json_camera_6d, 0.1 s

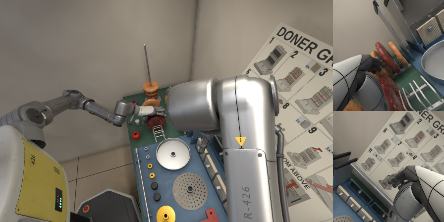R 142 75 442, 4 66 75, 88 -37 28, 104, tips 9 -10 133, 25 112 135, 7 113 135, -11 113 131. L -70 64 998, 31 57 77, -91 41 6, 104, tips 7 26 126, 25 -128 125, 6 -128 126, -11 -129 122. Base. Camera 899, -4 -66 -75
{"right": {"position": [0.142, 0.075, 0.442], "rotation": [-0.465, -0.654, 0.596, 0.884, -0.374, 0.280], "gripper": 0.104, "thumb": [0.009, -0.010, 0.133], "index": [0.025, 0.112, 0.135], "middle": [0.007, 0.113, 0.135], "ring": [-0.011, 0.113, 0.131]}, "left": {"position": [-0.070, 0.064, 0.998], "rotation": [0.280, 0.715, -0.641, -0.910, 0.411, 0.061], "gripper": 0.104, "thumb": [0.007, 0.026, 0.126], "index": [0.025, -0.128, 0.125], "middle": [0.006, -0.128, 0.126], "ring": [-0.011, -0.129, 0.122]}, "base": [0.000, 0.000, 0.000]}

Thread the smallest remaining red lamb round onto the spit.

{"right": {"position": [0.142, 0.075, 0.442], "rotation": [-0.465, -0.654, 0.596, 0.884, -0.373, 0.281], "gripper": 0.104, "thumb": [0.009, -0.010, 0.133], "index": [0.025, 0.112, 0.135], "middle": [0.007, 0.113, 0.135], "ring": [-0.011, 0.114, 0.131]}, "left": {"position": [-0.067, 0.082, 1.018], "rotation": [0.280, 0.715, -0.640, -0.909, 0.412, 0.063], "gripper": 0.104, "thumb": [0.007, 0.027, 0.126], "index": [0.025, -0.128, 0.125], "middle": [0.007, -0.128, 0.125], "ring": [-0.011, -0.129, 0.122]}, "base": [0.000, 0.000, 0.000]}
